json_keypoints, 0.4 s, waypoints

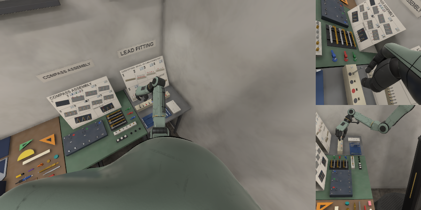R 612 282 931, 9 7 -99, -5 100 7, 7, tips 19 37 149, 21 75 150, 8 52 90, -13 49 80. Base. Head 14 56. Camera 99 17 1689, 54 14 -83, 25 -97 0
{"arm": {"points": [601.1, 273.2, 1050.0, 612.4, 267.9, 929.9, 611.1, 295.3, 931.7], "thumb": [19.4, 37.1, 148.7], "index": [21.0, 74.9, 150.1], "middle": [7.9, 52.4, 89.6], "ring": [-13.4, 48.7, 79.7]}, "base": [0.0, 0.0, 0.000], "head": [0.250, 0.980]}

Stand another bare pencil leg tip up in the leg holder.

{"arm": {"points": [593.5, 294.4, 1048.2, 605.4, 294.3, 928.0, 590.6, 318.0, 929.8], "thumb": [19.4, 37.7, 148.8], "index": [20.4, 75.8, 150.1], "middle": [7.8, 52.4, 90.0], "ring": [-13.4, 48.8, 79.2]}, "base": [0.3, 0.0, 0.000]}
